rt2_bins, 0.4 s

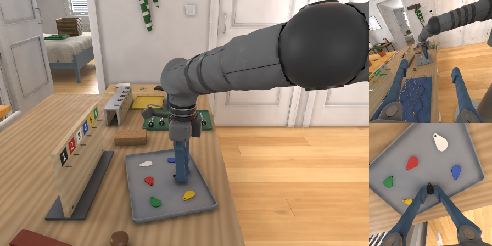R 590 -418 818, 0 0 -100, -7 -100 0, 19. L 388 146 1115, 20 -96 -21, -93 -12 -35, 124. Camera 524 176 1239, 9 -90 -42, -99 -10 0

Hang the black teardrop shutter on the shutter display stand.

0 128 128 146 128 128 128 227 128 128 128 128 128 128 0
